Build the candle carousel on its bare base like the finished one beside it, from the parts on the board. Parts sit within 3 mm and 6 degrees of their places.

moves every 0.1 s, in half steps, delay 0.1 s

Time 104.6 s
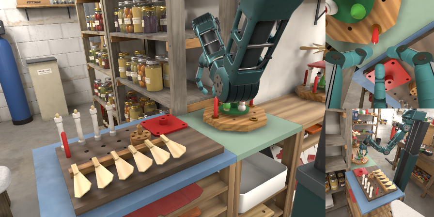C521 R540567456498600500440499420028t500478652i519511652m480511652e542541386

R396498455500484498500
R396500455500484500500
R397500457498484500500
R397498457498486500500
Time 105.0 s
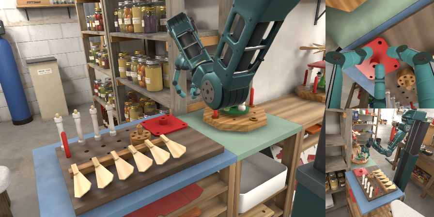C521 R518566447499600500450499414028t500478652i519511652m480511652e534542381

R394498456500486500500
R397500457500484502500
R397500457500484502500
R397500457500486500500
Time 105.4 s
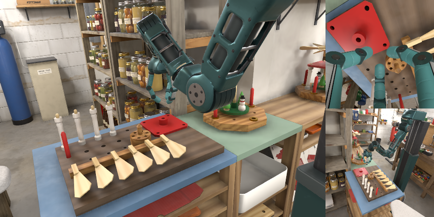C521 R496565438499600500460500408028t500478652i519511652m480511652e525541377

R396500455500486500500
R397500457498484500500
R397500457498484500500
R397500457500484502500
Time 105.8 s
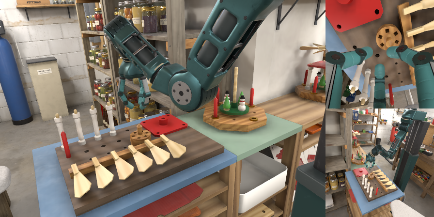C521 R474566428500600500470500404028t500478652i519511652m480511652e514538375

R396498455500486502500
R398498455500486500500
R397500457500484500500
R397502457500484502500
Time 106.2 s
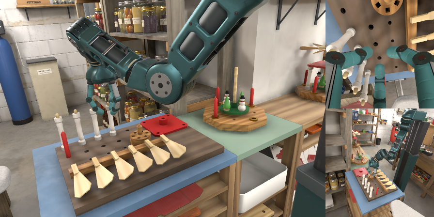C521 R451565418500600500481500402028t500478652i519511652m480511652e502532372

R397504457500486502500
R401506459500486502500
R420512467500488500500
R443522474500490500500
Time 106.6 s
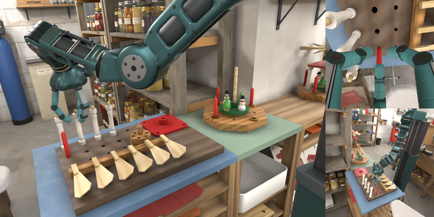C521 R429566409500600500492500400028t500478652i519511652m480511652e488521369

R468538487
R490548497
R500548500
R502542500
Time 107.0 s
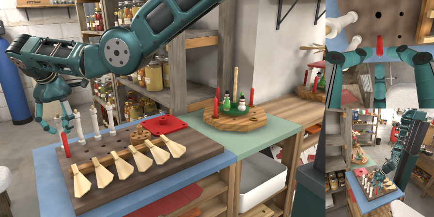C521 R421574406501600500497500400028t500478652i519511652m480511652e483515368

R502524500
hold
R500500502
hold
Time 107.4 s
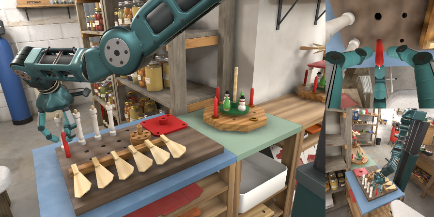C521 R421579406500600500497500400028t500478652i519511652m480511652e483515368

hold
R500500500t500502500i498499500m502499500
Rt500505500i496498500m504498500
hold
Rt500505500i496498500m504498500
Rt500505500i496498500m504497500
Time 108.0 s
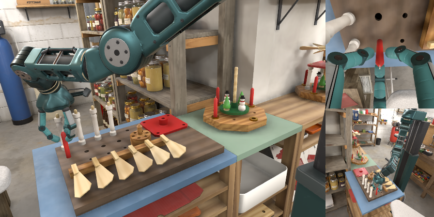C521 R421579406500600500497500400021t500482652i516510652m483510652e483514368

Rt500505500i496498500m504498500
Rt500505500i496498500m504497500
Rt500505500i496498500m505497500
Rt500501499i499499499m502499499
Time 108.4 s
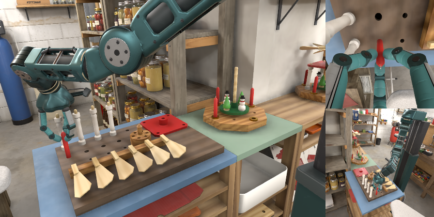C521 R421579406500600500497500400012t500487653i513507653m487508653e483514368

Rt500507496i490494494m510494494
Rt500514491i481489487m519489487
Rt500519489i476486483m524486483
R500496500i477487484m523487484
R500480500t500517490
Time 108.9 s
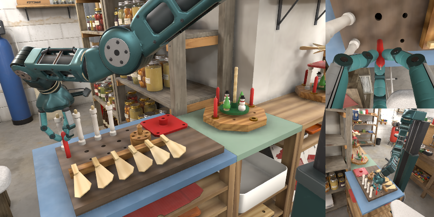C521 R421579406500600500497500400008t500489651i511506652m489506652e483514368

R504464500
R514462502500502500500
R533468504500504500500
R561472507500508500500
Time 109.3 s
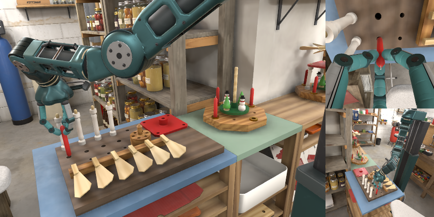C521 R422574406500600500496500400008t500489651i511506652m489506652e484517368

R588478510500510500500
R602482511500512500500
R606482512500512500500
R608482512500514500500
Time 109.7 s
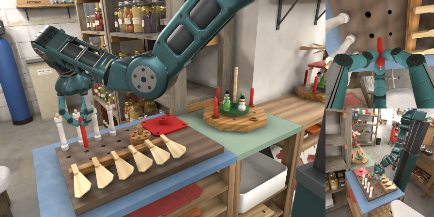C521 R439568408499600500489500401008t500489651i511506652m489506652e496529367

R608484514500514498500
R606486516500514498500
R607486518500514500500
R605490522500514500500
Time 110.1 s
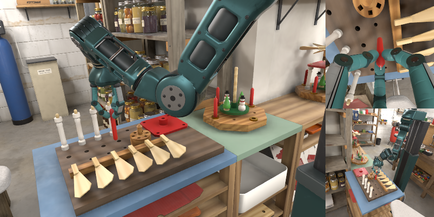C521 R462565411498600501479500402008t500489651i511506652m489506652e510539366

R606492526500514498500
R604494531500514498500
R602496533500516498500
R603500535502518498500
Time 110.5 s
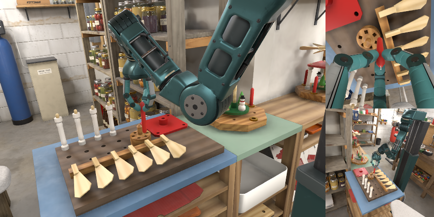C521 R484563416498600501469500405008t500489651i511506652m489506652e523544367

R603500535502518498500
R603500537500520500500
R601502537500520500500
R601502537500522498500
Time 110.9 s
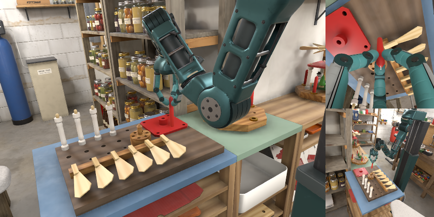C521 R507562424498600501456500410008t500489651i511506652m489506652e532546367

R603502535500522498500
R603502535500522498500
R603502535500522498500
R601502535500522498500
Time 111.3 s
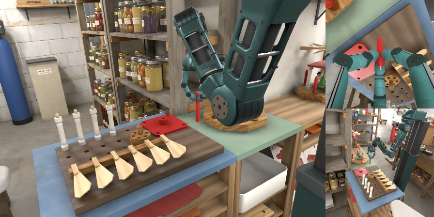C521 R529563432498600501442500418008t500489651i511506652m489506652e540547370

R603502535500520498500
R603502535500520498500
R602502533500522498500
R600502533500522500500
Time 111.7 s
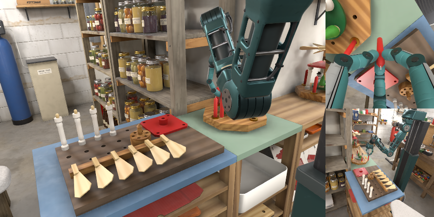C521 R551564439499600500430499428008t500489651i511506652m489506652e546546375

R600502533500520500500
R594504532502520498500
R584506527502518498500
R556512518500512498500
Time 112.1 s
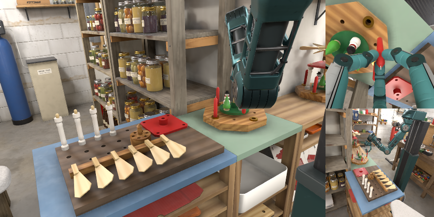C521 R573564447498600500420499440008t500489651i511506652m489506652e553543381

R531516511500506498500
R511514505
hold
R498500498
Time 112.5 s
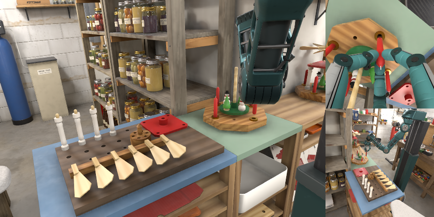C521 R581567450499600500416499445008t500489651i511506652m489506652e556542383

hold
R500502500
R500514500500500502500
R502526500498500504500
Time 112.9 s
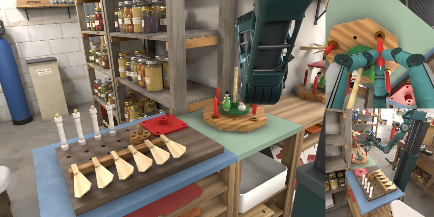C521 R581567449499600500416500445008t500489651i511506652m489506652e556542383

R502530500
R500526500
R500524500
R500524500
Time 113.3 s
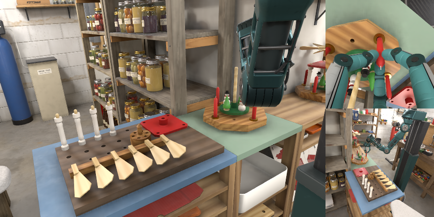C521 R581573449498600499416498445008t500489651i511506652m489506652e556543381

R500524500
R500520500
R500512500
R500504500
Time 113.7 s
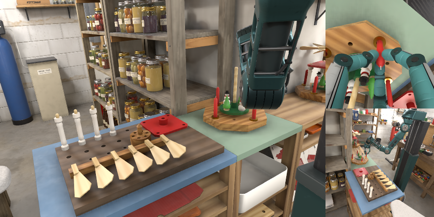C521 R581578450498600499416498445008t500489651i511506652m489506652e556544380

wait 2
Rt500508496i488493493m512493493
Rt500501500i499500500m501500500
Rt500499500i501500500m499500500
Rt500499500i501501500m499501500
Rt500498499i501501499m499501499
Rt500497499i502501499m498501499
Rt500490500i508505500m492505500
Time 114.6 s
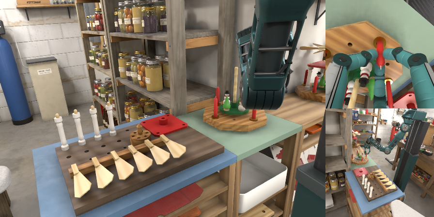C521 R581578450498600500416498445013t500487652i513508652m487508652e556544380

Rt500489501i509505501m491505501
Ri507504501m493504501
hold
R500500500
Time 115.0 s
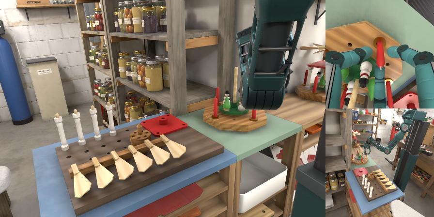C521 R581579449498600499416498445032t500476652i521512652m479512653e556544379

hold
R500488500
R500470500
R498454500
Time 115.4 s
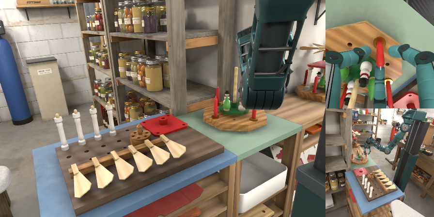C521 R581578449498600499416498445034t500475652i522513652m478513653e556544380

R494450501
R476454501500498500500
R448466500500496500500
R419478497500492500500
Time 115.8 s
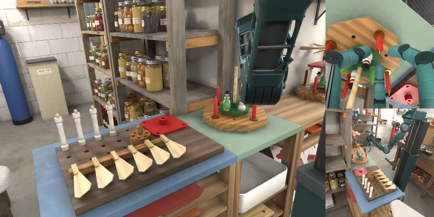C521 R579568450498600500417498445034t500475652i522513652m478513653e556542383

R399486497500490500500
R389490494500490500500
R386492493500490500500
R386494493500490500500
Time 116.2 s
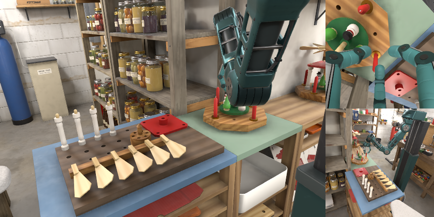C521 R559564449498600500420499440034t500475652i522513652m478513653e548543383

R387494495500490500500
R387494495498490500500
R387494495498490500500
R387494495500490500500
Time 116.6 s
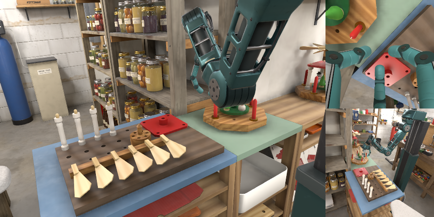C521 R534563447499600500425499434034t500475652i522513652m478513653e538542383

R388494492500490502500
R388494492500490502500
R388494492500490500500
R388492492500490500500
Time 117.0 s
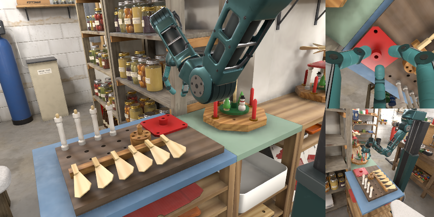C521 R510561446499600500430500428034t500475652i522513652m478513653e527538385

R386492493500490502500
R386492491500492502500
R388490490500492500500
R390490490500492500500
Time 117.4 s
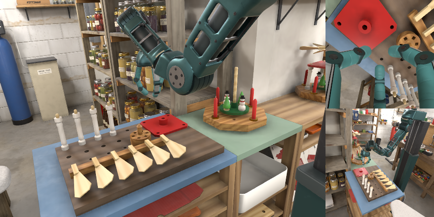C521 R485560444500600500435500424034t500475652i522513652m478513653e514532386

R388492490500492502500
R390498490500492502500
R398504489500494500500
R420516491500494500500
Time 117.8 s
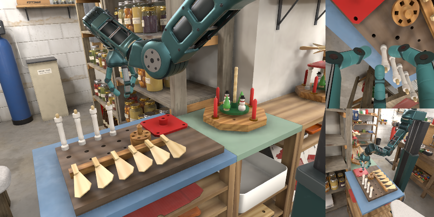C521 R461559441500600500440500420034t500475652i522513652m478513653e499521387

R451528495
R478542498500498502500
R494552501
R500554500
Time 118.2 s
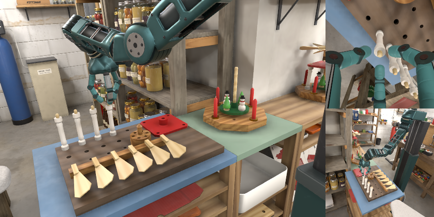C521 R449564440500600500442500418034t500475652i522513652m478513653e492514387

R502548500
R500534500
hold
R500502500
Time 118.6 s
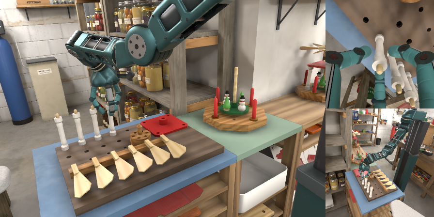C521 R449574440500600500442500418034t500475652i522513652m478513653e493515387

hold
hold
Rt500505500i496498500m505497500
hold
Rt500505500i496498500
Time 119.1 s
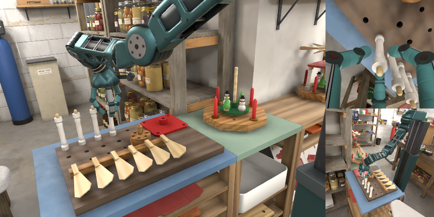C521 R449575440500600500442500418033t500476652i521512652m479512653e493515387

Rt500505500i496498500m505497500
Rt500505500i496498500m505497500
Rt500505500i496498500m505497500
Rt500505500i496497500m505497500
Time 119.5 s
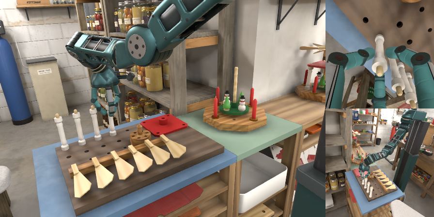C521 R449575440500600500442500418020t500483652i517510653m485509653e493515387

Rt500501500i499500500m502499499
Rt500507496i490494494m511494493
Rt500515491i480488487m521488486
Rt500521487i474485481m526485480
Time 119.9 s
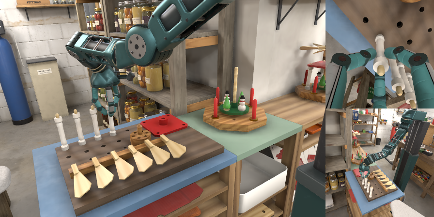C521 R449575440500600500442500418015t500485653i515509653m487507653e493515387

Rt500519489i475485483m525486482
R500490500
R500472500
R509462505
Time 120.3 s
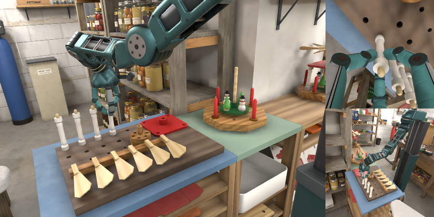C521 R449574440500600500442500418012t500487651i514508651m489507651e493515387

R525464509
R550472518500502500500
R574476530500504498500
R591478536500506498500
